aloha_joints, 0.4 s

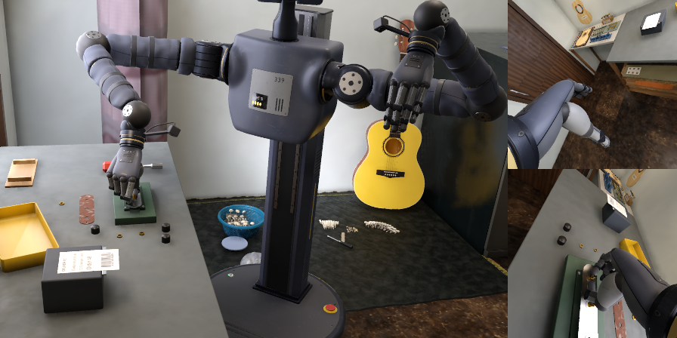R joints 101 55 -118 120 51 -47 63, 507 -181 34, 0 0 -100, 94 35 0, 4, tips 18 32 107, 19 58 108, 6 44 66, -10 42 58, -22 41 53. L joints 23 92 25 118 97 -99 29, 374 410 346, 0 0 -100, -100 0 0, 96, tips 15 12 123, 21 -106 124, 4 -106 125, -13 -107 122, -28 -104 102. Torso joints 588. Camera 1607 669 740, -83 -39 -40, -45 89 6
[0.404, 1.602, 0.439, 2.052, 1.691, -1.732, 0.501, 1.00, 0.015, 0.012, 0.123, 0.021, -0.106, 0.124, 0.004, -0.106, 0.125, -0.013, -0.107, 0.122, -0.028, -0.104, 0.102, 1.758, 0.962, -2.067, 2.099, 0.884, -0.821, 1.095, 0.04, 0.018, 0.032, 0.107, 0.019, 0.058, 0.108, 0.006, 0.044, 0.066, -0.010, 0.042, 0.058, -0.022, 0.041, 0.053, 0.588]

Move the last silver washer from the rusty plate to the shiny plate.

[0.404, 1.603, 0.439, 2.051, 1.691, -1.731, 0.501, 1.00, 0.015, 0.012, 0.123, 0.021, -0.106, 0.124, 0.004, -0.106, 0.125, -0.013, -0.107, 0.122, -0.028, -0.104, 0.102, 1.757, 0.961, -2.067, 2.098, 0.884, -0.821, 1.095, 0.10, 0.018, 0.029, 0.107, 0.018, 0.064, 0.107, 0.006, 0.044, 0.066, -0.011, 0.042, 0.058, -0.021, 0.041, 0.053, 0.588]
